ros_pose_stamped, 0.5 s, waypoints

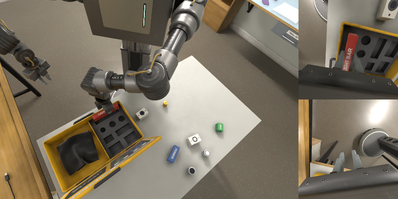R 319 -422 148, 0 0 -100, -97 25 0, 24. L 409 -59 106, 0 1 -100, 72 69 0, 23. Camera 720 153 875, -48 0 -88, -15 98 9
right_pose: {position: {x: 0.3191, y: -0.4216, z: 0.1484}, orientation: {x: -0.611, y: 0.792, z: 0.001, w: 0.002}}
right_gripper: {position: 0.0237}
left_pose: {position: {x: 0.4094, y: -0.0589, z: 0.1059}, orientation: {x: -0.391, y: -0.920, z: -0.002, w: 0.003}}
left_gripper: {position: 0.0233}

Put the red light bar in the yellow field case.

right_pose: {position: {x: 0.3188, y: -0.4210, z: 0.1489}, orientation: {x: -0.610, y: 0.792, z: 0.001, w: 0.002}}
left_pose: {position: {x: 0.4099, y: -0.0593, z: 0.0835}, orientation: {x: -0.391, y: -0.920, z: -0.002, w: -0.001}}
left_gripper: {position: 0.0002}
